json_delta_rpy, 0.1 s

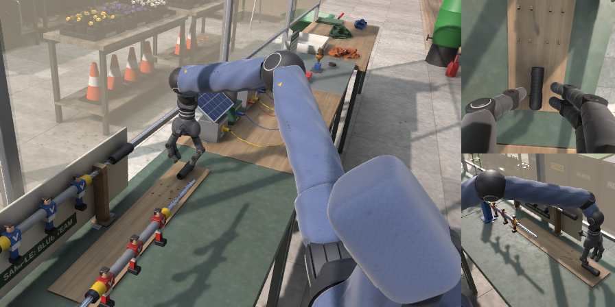R 489 -1062 901, 0 0 -100, 96 -28 0, 44, tips 0 -34 177, 15 33 178, -15 32 178. Base. Camera 309 392 1739, 0 -88 -48, -99 -6 10

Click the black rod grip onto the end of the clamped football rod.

{"arm": {"position": {"x": -0.5, "y": 0.4, "z": -3.5}}}
